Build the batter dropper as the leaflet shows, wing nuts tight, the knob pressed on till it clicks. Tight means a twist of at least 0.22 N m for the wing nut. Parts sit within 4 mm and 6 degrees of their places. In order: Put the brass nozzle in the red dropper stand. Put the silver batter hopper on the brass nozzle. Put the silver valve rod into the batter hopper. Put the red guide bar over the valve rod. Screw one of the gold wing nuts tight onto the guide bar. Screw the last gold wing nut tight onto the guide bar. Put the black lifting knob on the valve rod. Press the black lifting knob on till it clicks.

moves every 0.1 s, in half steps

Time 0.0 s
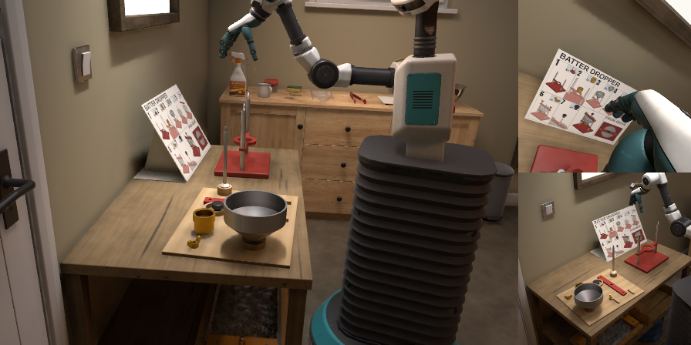C521 R484538625500600500406500535096t515488623i521606624m504606625r487607622l472604602e557550633

R503496497
hold
Ri501500500r500489501l500498501
R501498499i502500500m501500500r500458494l502476507
Ri502500500m502500500r502437467l506446496
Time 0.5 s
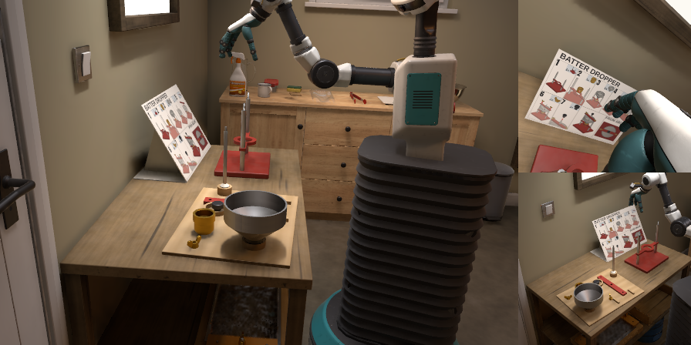C521 R484538625500600500406500535096t515488623i523605624m505606625r487576620l473588608e557550633

Rm502500500r503450448l507440468
Rl505462455
Rl501489465
Rl500500486
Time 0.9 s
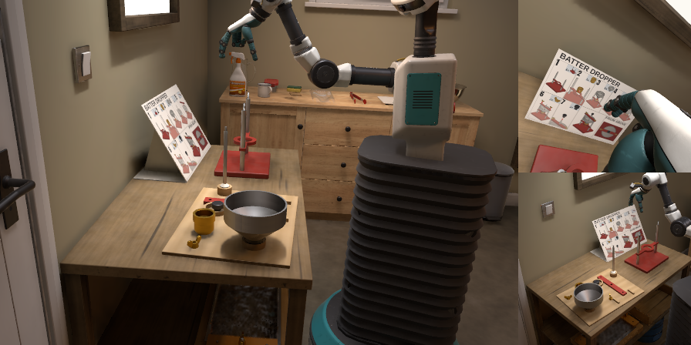C521 R484538625500600500406500535096t515488623i523606624m506606625r490539571l478538564e557550633

Rr500501495l500501494
B500501503
B499505511
B497509522
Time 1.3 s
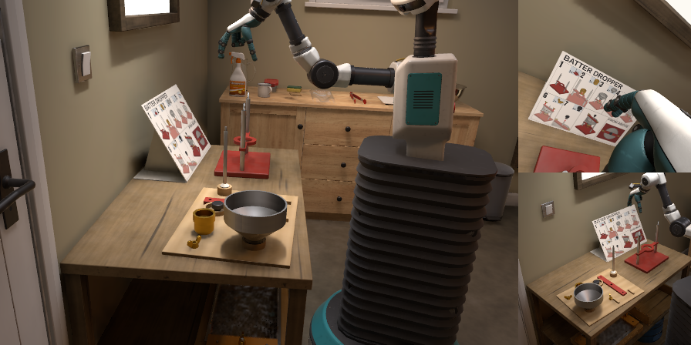C521 R483538621500600499406500533096t515488623i523606624m506606625r490540566l479539560e556550631

B496514534
B495518544
B493522554
B492525561
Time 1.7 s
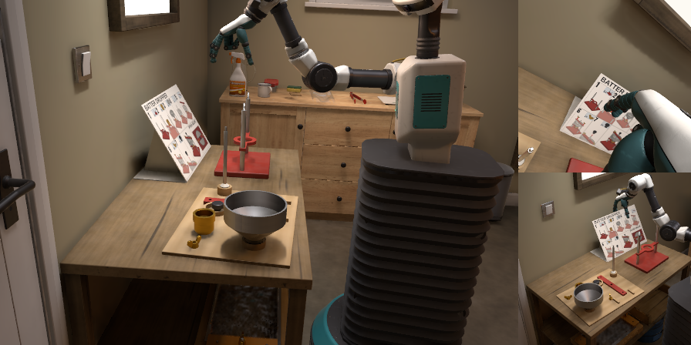C521 R480538595500600500402500522096t515488623i523606624m506606625r490540566l479539560e552550613

B491528568
B490530572
B489531576
B489532578
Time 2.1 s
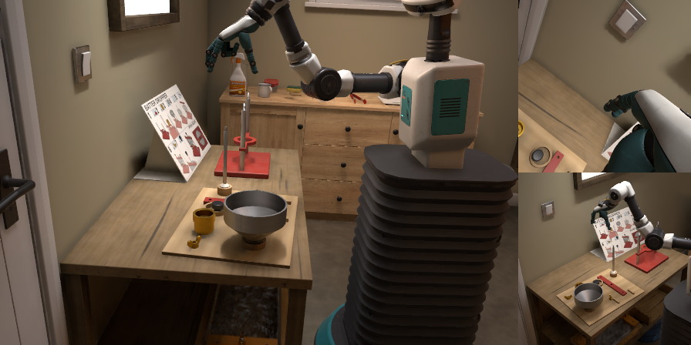C521 R484538542500600500400500497096t515488623i523606624m506606625r490540566l479539560e549550582

B489532579
B490531578
B490529573
B491528569
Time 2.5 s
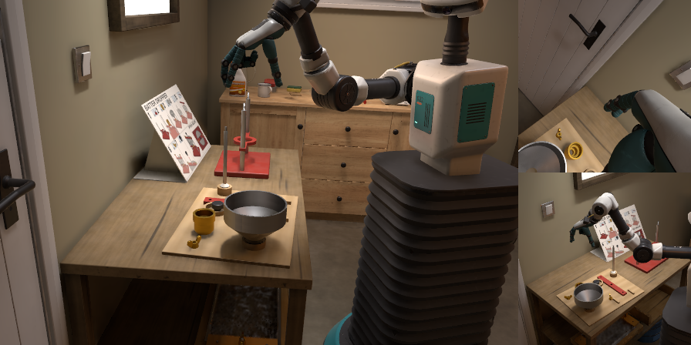C521 R497538500500600500403500477096t515488623i523606624m506606625r490540566l479539560e553550548

B492525562
B493522554
B494519546
B496515536
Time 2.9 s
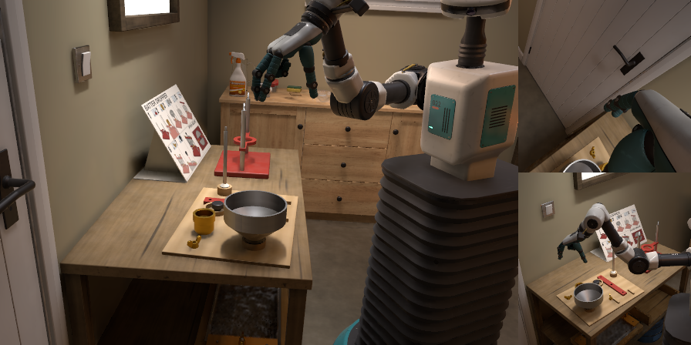C521 R516538466500600500409500460096t515488623i523606624m506606625r490540566l479539560e562550525

B497511526
B498506514
hold
hold
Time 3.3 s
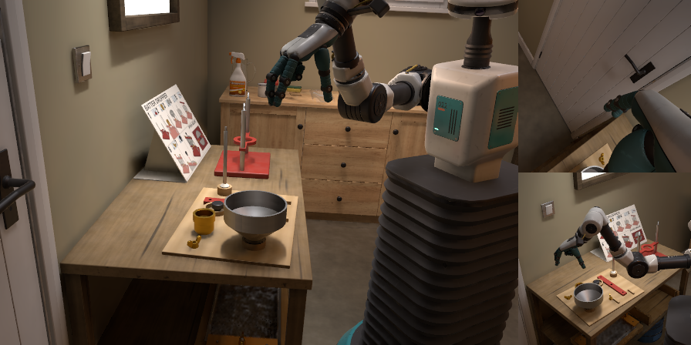C521 R521538459500600500410500456096t515488623i523606624m506606625r490540566l479539560e565550518

hold
hold
hold
hold
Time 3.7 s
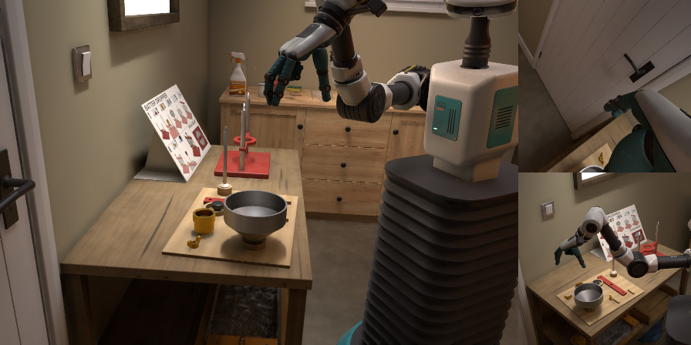C521 R520538460500600500410500456096t515488623i523606624m506606625r490540566l479539560e565550519

hold
hold
hold
B506496502
B515490505
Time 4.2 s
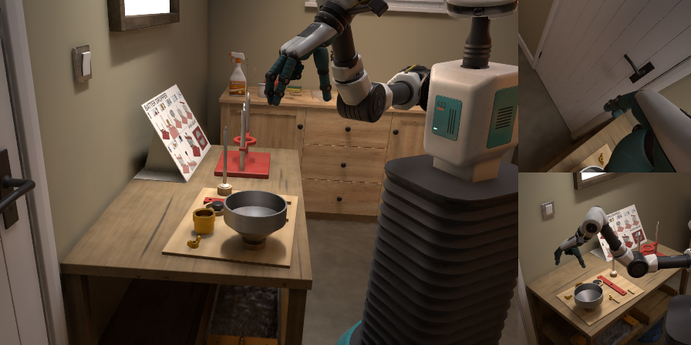C521 R521538460500600500410500456096t515488623i523606624m506606625r490540566l479539560e564550519

B523485507
B524485507
B518489506
B508495503
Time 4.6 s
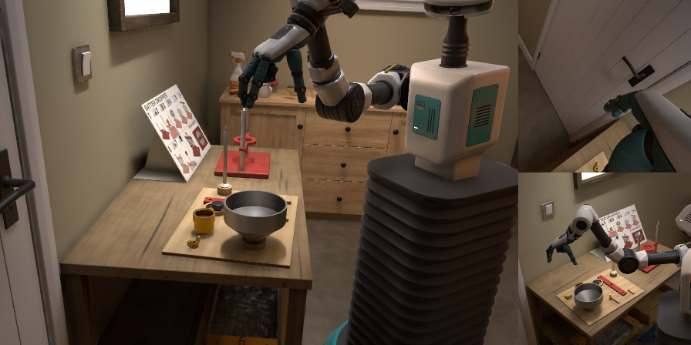C521 R508539459501600500411501454096t515488623i523606624m506606625r490540566l479539560e554550518

hold
hold
hold
hold
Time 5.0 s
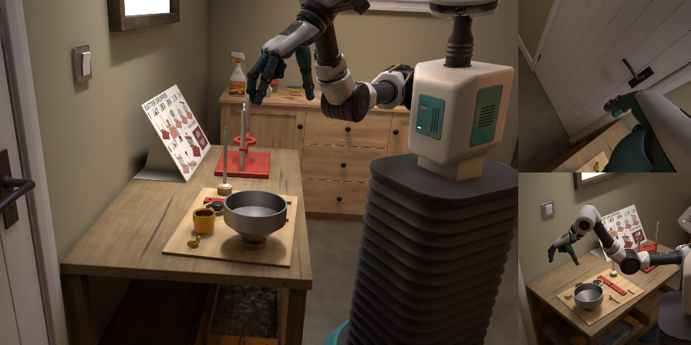C521 R512538458500600500411500454096t515488623i523606624m506606625r490540566l479539560e554550518

hold
hold
hold
hold
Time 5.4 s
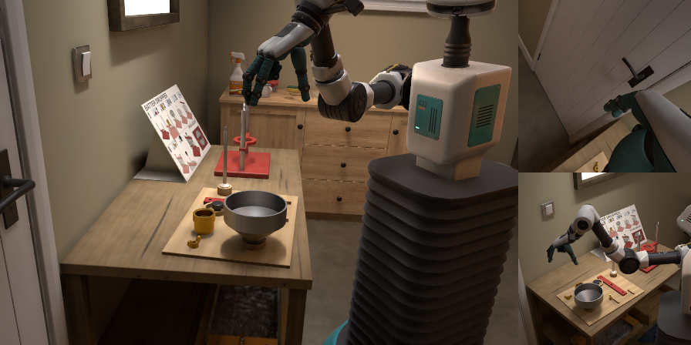C521 R510538458500600500411500454096t515488623i523606624m506606625r490540566l479539560e553550518

hold
hold
B500504497
B499513491
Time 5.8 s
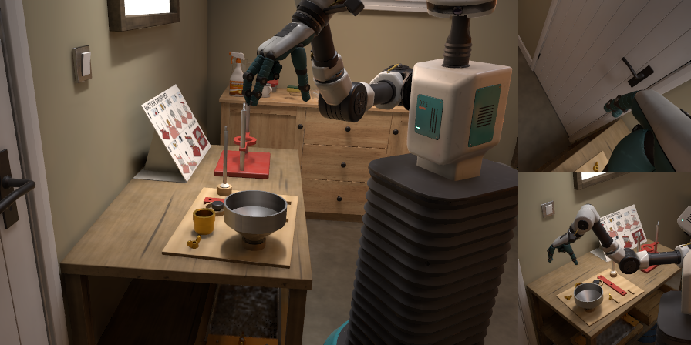C521 R510538459500600500411500455096t515488623i523606624m506606625r490540566l479539560e554550518

B498524484
B497535477
B496545471
B496551467
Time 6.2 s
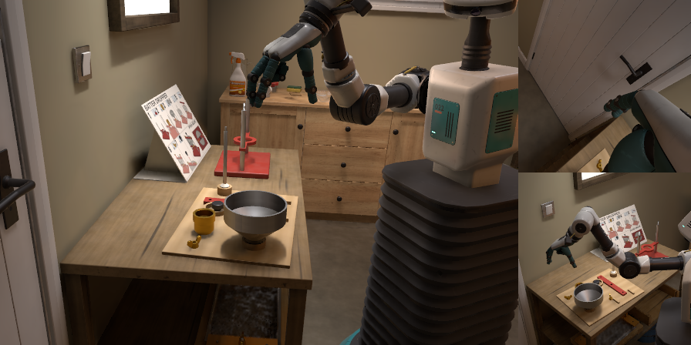C521 R513538453500600500408500462096t515488623i523606624m506606625r490540566l479539560e560550511

B496555464
B496556463
B496556463
B497552465
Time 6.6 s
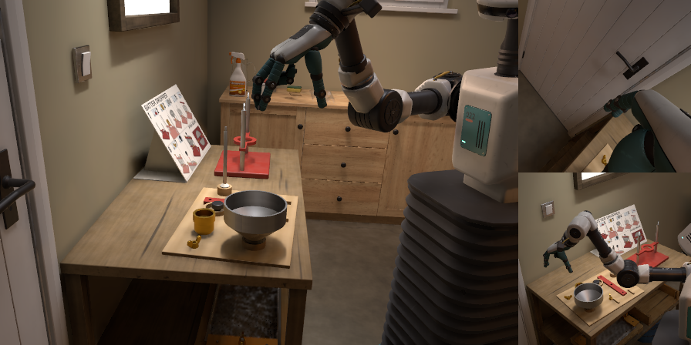C521 R515538447500600500404500472096t515488623i523606624m506606625r490540566l479539560e568550499

B497546469
B497537475
B498528482
B499517489
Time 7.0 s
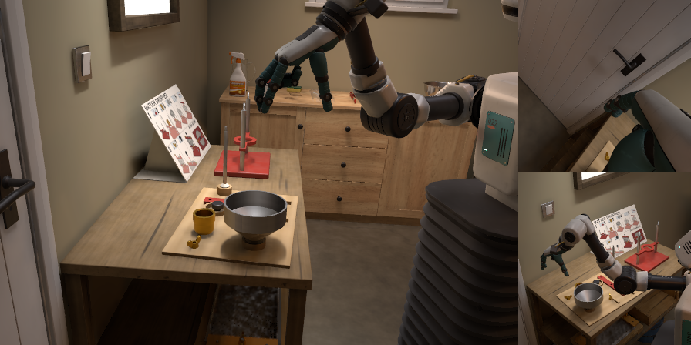C521 R517538442500600500402500479096t515488623i523606624m506606625r490540566l479539560e573550489

hold
hold
hold
hold
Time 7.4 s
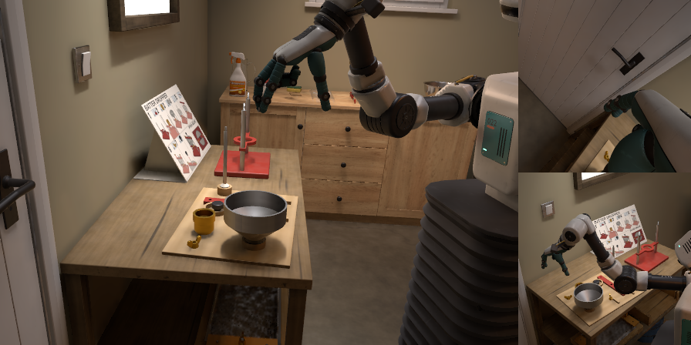C521 R516538443500600500402500479096t515488623i523606624m506606625r490540566l479539560e573550489

hold
hold
hold
hold
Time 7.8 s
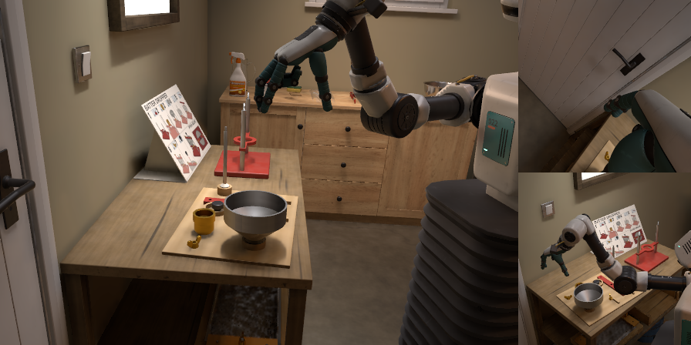C521 R516538442500600500402500479096t515488623i523606624m506606625r490540566l479539560e573550488

hold
R490506502497508503500t500508501i500492501m500492500
R473514503493518505500t500512501m500488500
R454526507488532511500t500508501i501493501
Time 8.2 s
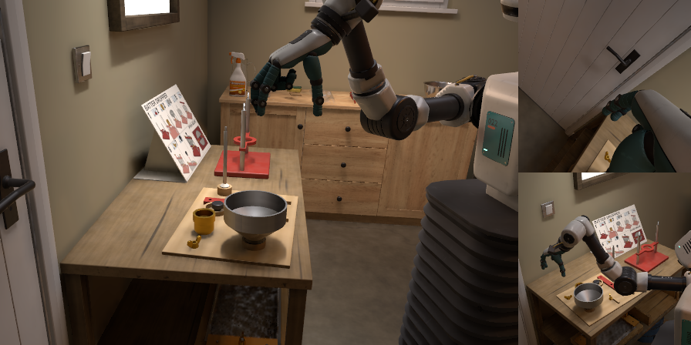C521 R512540443498600497401497488085t515497624i523598625m506597625r490540566l479539560e573551489

R436536515484544515500t500504500i501496500
R417546527481554521500t500514501i500492501m500494500r500500499l500501499
R400550540478562528500t500501500i500498500m500499500
R395550554477564535500m500501500
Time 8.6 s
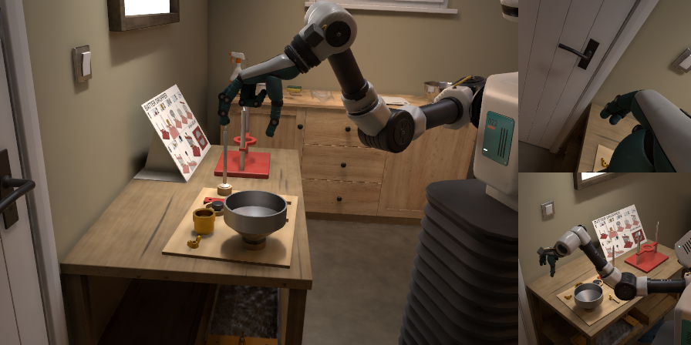C521 R493550449478597487406483528074t515504625i524593626m506592625r490540566l478539559e573559490

R395546570475564542500l501500501
R400536582477560549500r500500501
R407528592480556555500
R414518603482552562500
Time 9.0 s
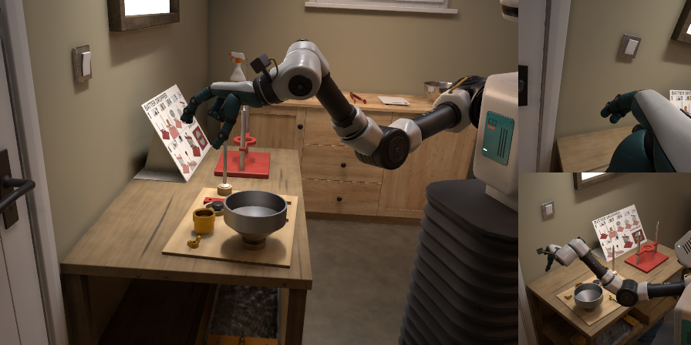C521 R471557466441580489436462567080t515499624i524594626m506594625r490540566l479539560e574570493

R418508609485544567500
R429498613487534574500
R441490611492522578500
R459480600497508575500
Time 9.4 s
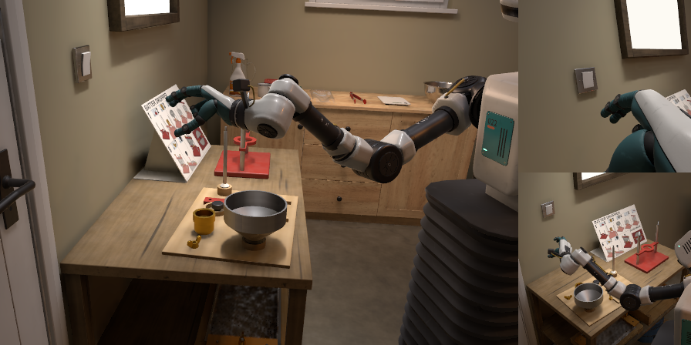C521 R455556490408539500477446581080t515499624i524594626m506594625r490540566l479539560e574582501

R471474587503496572500
R483478568507484565500
R490490544510474549500
R496498529512468535500
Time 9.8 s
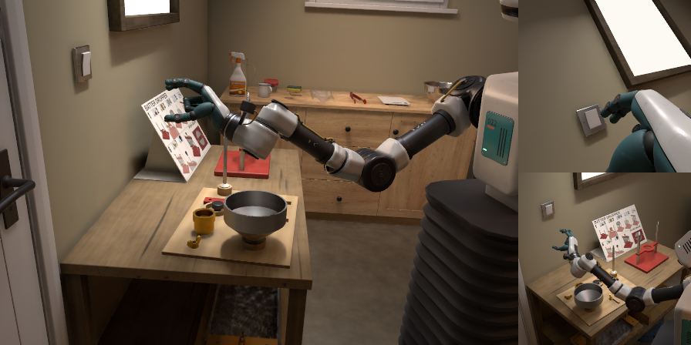C521 R450551502401501488490435576080t515499624i524594626m506594625r490540566l479539560e575592511

R499500526514466529500
R500514521518460522500
R499548513529450504500
R502570507536444492500e507530576
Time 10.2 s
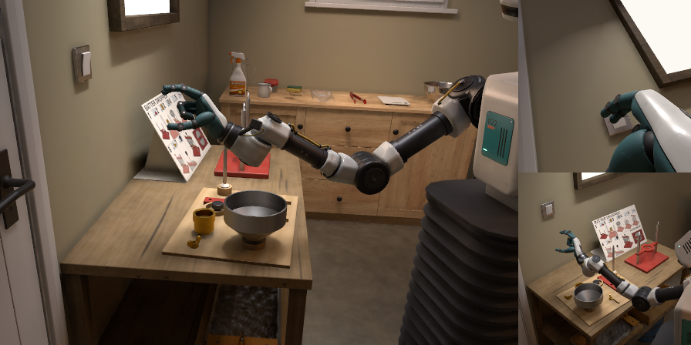C521 R450556504408494462479425562080t515499624i524594626m506594625r490540566l479539560e576598523

R507558504528456490500e507518544
R508538500516474488500e506510511
R511526497511486488500
R510524498509488490500
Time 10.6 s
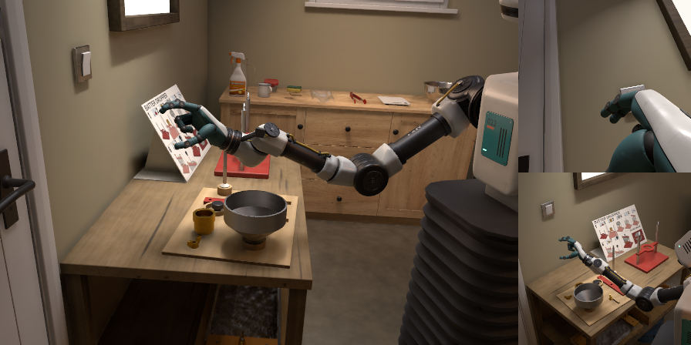C521 R451568504419509442460419543080t515499624i524594626m506594625r490540566l479539560e577601529

R510524501509488490500
R509522502511488491500
R507524501511488491500
R508524500509488490500
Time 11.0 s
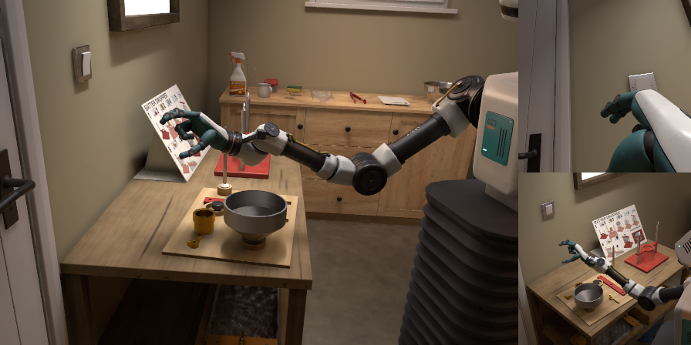C521 R452575505426520435450420532080t515499624i524594626m506594625r490540566l479539560e578603533

R517548508513482477500
R527584521517474454500
R535608539516476434500
R540614552513488423500
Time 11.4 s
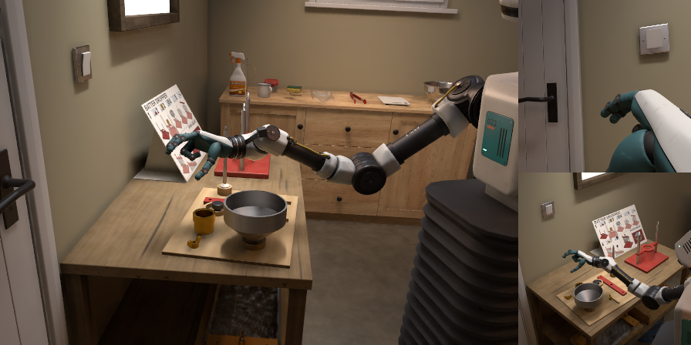C521 R457591509445545429425436517080t515499624i524594626m506594625r490540566l479539560e580605540

R543606557508502422500
R543590557506512427500
R540570549505518437500
R535554542503522449500
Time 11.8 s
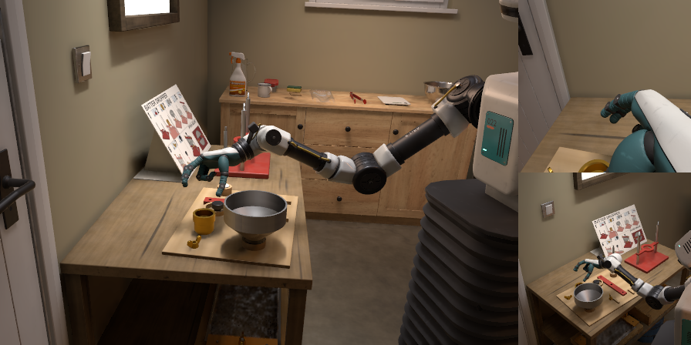C521 R467614522473571434404484522080t515499624i524594626m506594625r490540566l479539560e582606544

R527538530502520462500
R521522519501514474500
R512508508501508487500
hold
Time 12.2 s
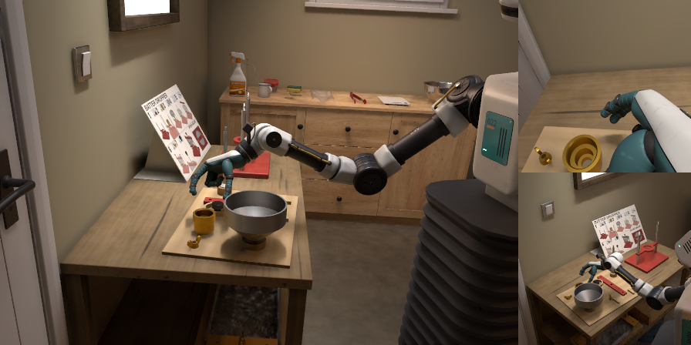C521 R471619526479575437405500531080t515499624i524594626m506594625r490540566l479539560e582607545

hold
R501496499
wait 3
R503492497
R504492496
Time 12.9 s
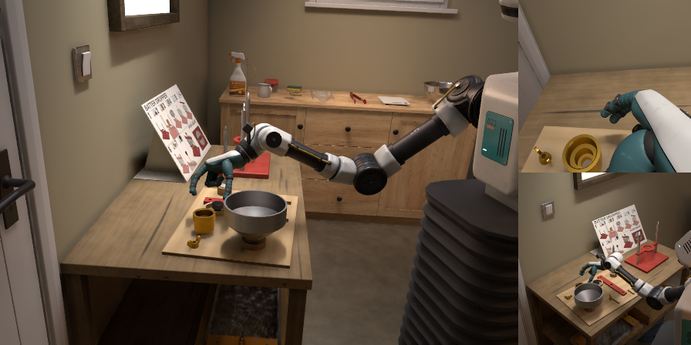C521 R471619526479575437405500531080t515499624i524594626m506594625r490540566l479539560e582607545

R504492496
hold
hold
R500510492
R498524485501498499500
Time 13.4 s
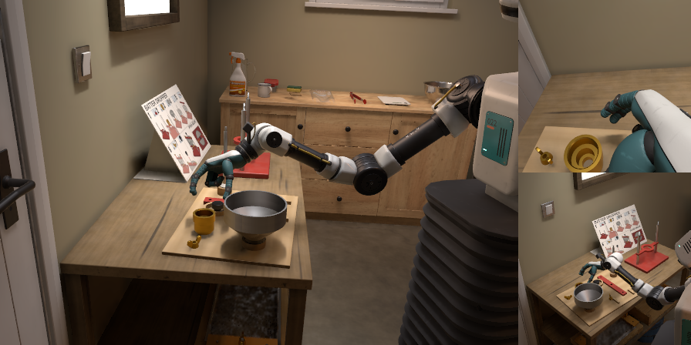C521 R471619525479575437405500531080t515499624i524594626m506594625r490540566l479539560e582607544

R494534476
R494536473
R496534472
R496528478t500505500i500496500m500495500
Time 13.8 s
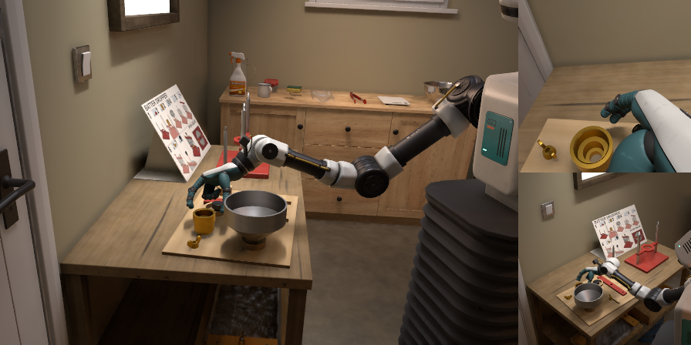C521 R469627520480575437405500530080t515499624i524594626m506594625r490540566l479539560e582607540

R498518482
R499510489t500505500i500496500m500495500
Rt500501500i500501500m501500500
R501498499t500511500i499495500m500495499r500500499l500500499
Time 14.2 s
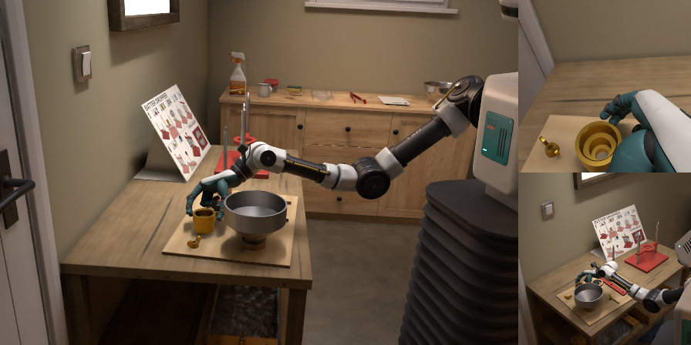C521 R469631518480575437405500530070t515504624i524590626m506589625r490540566l479539560e582607538

Rt500502500i500497500m500498500
Rt500511500i500495500m500494500r500500499l500500499
Rt501526496i499487499m500486498r500500497l500500497
Rt503542489i499479497m499478495
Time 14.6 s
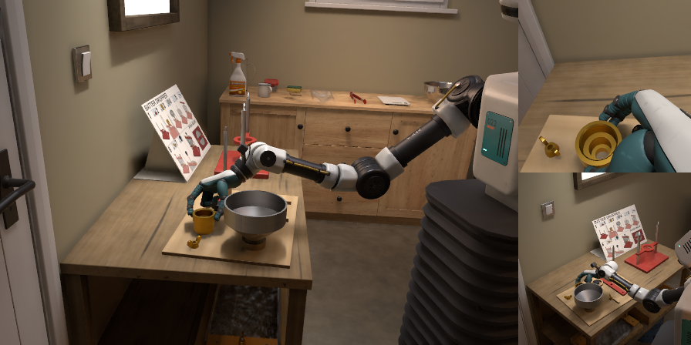C521 R469631518480575437405500530055t515514625i523584626m506583625r490540565l479539558e582607538

Rt504541487i499479497m499479494r500500497
R501488499t504544485i498476496m499475493r500500497l501501498
R501476499i498475496l501501498
R501458499r500500497l500501498
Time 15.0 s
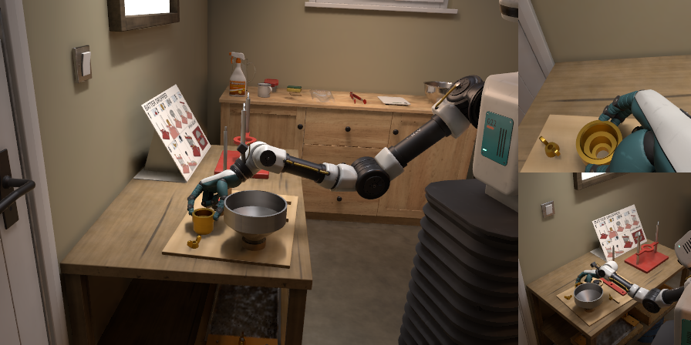C521 R469630518481575437405501530052t514515625i523582625m505582625r490540561l479540555e582607538

R501436499r500500497l500500498
R503432500
R504444501t506545484i498477496r500501498l500501498
R504466501
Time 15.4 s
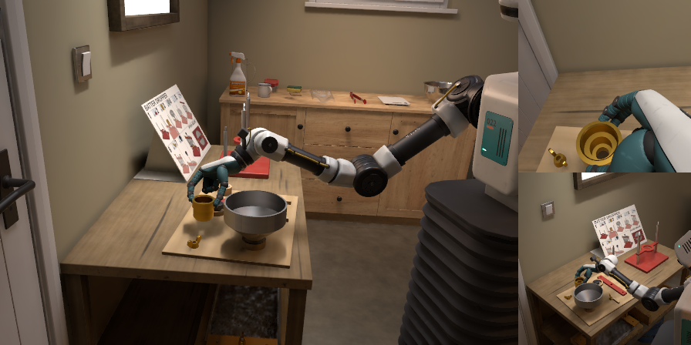C521 R469620518480575437405500531052t513515625i523582625m505581625r491540558l479541553e580605538

R503482500
Rt507545484r499501499l500501499
hold
hold
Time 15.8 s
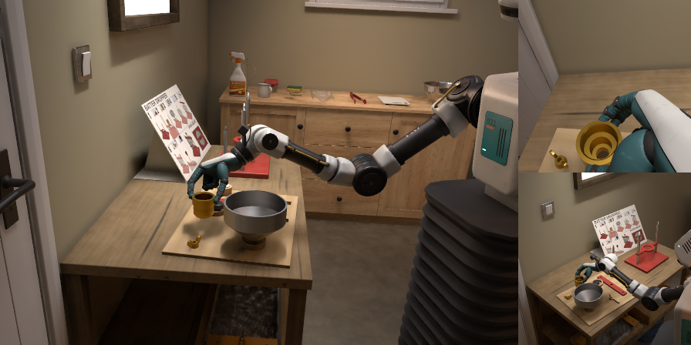C521 R469618518480575437405500530052t514515625i523582625m505581625r490541557l478542552e580605538

R498468520500508500500r500501499
R491442543500518500500
R487416569500524503500
R489412579500528500500
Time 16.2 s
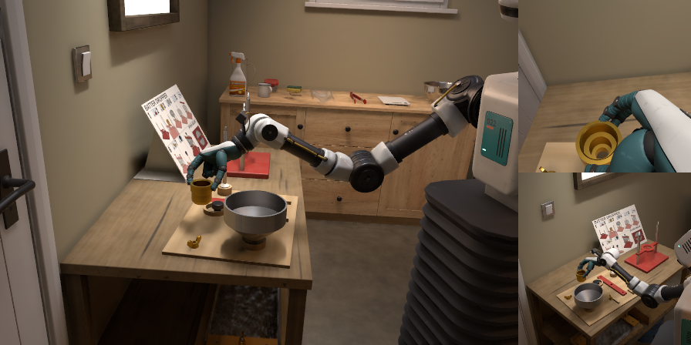C521 R466610525474575439408500540052t515515625i523582625m505581625r490542556l478542551e578603541

R491406594500530500500
R491406600500530500500
R495412608500530500500
R498416611500530500500
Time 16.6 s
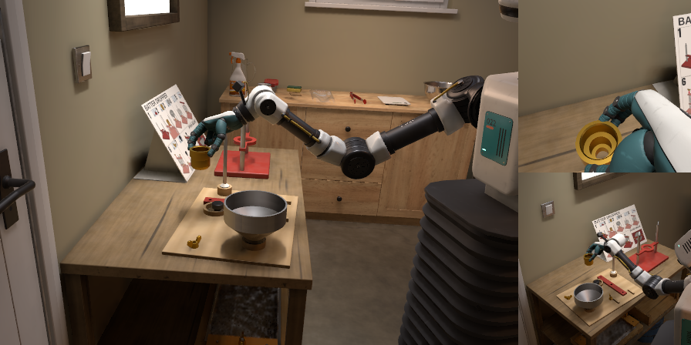C521 R463592546462575446419501559052t515515625i523582625m505581625r490542556l478542551e573595549

R502422615501530501500
R507426616501528501500t504545484r500501500
R508432620500528500500
R511436623499528501500
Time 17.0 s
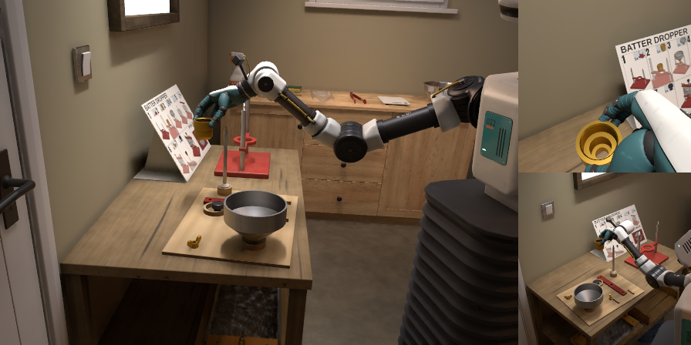C521 R463578572451575455433501574052t514515625i523582626m505581625r490543556l478542551e571586560

R514444622499528501500
R519450626501528501500
R523458625501528501500
R526466627501528501500
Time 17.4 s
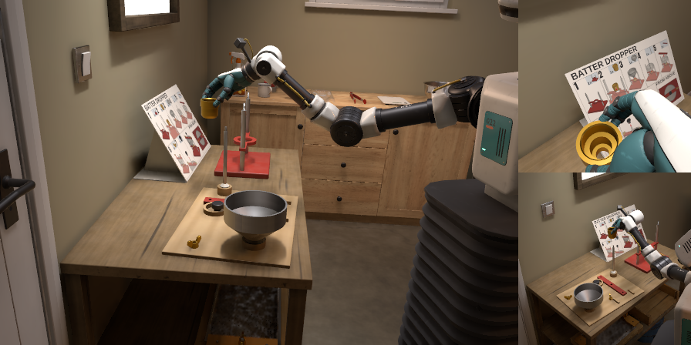C521 R466569598443575466449501586052t514515625i523582626m505581625r490543556l478542551e571578570

R531478627500528500500
R537490627500530500500
R541506622501532501500
R546520616501532501500
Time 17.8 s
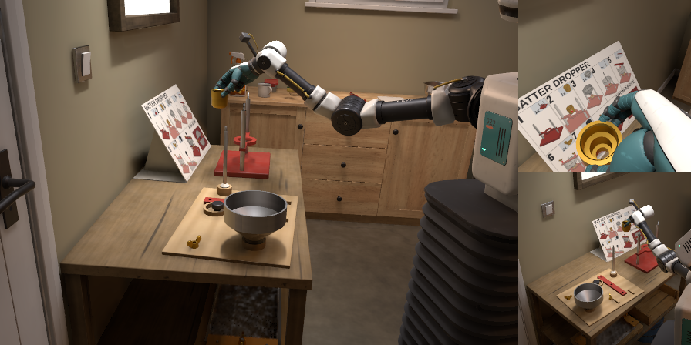C521 R472569626437575478468501595052t514515625i523582626m505581625r490543556l478542551e574572579

R551542605500530500500
R556560593500530500500
R559578575500530500500
R561588557501528501500
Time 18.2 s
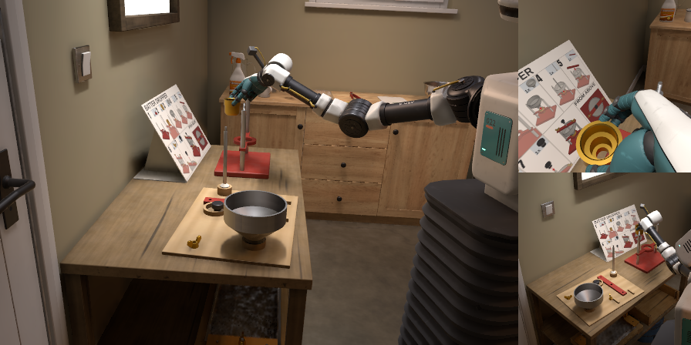C521 R480580645434575490487501599052t514515625i523582626m505581625r490543556l478542551e583578588

R556588539501524501500
R548578524500520500500
R536554511500514500500
R526536504500508500500
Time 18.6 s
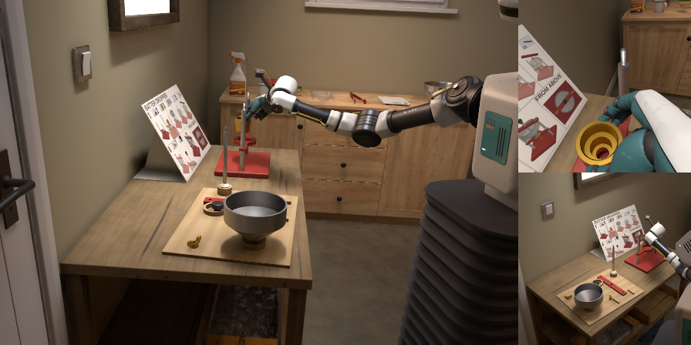C521 R491600653433575502504501600052t513515625i523582626m505581625r490543556l478542551e594587594

R516512501
R508498500
hold
hold
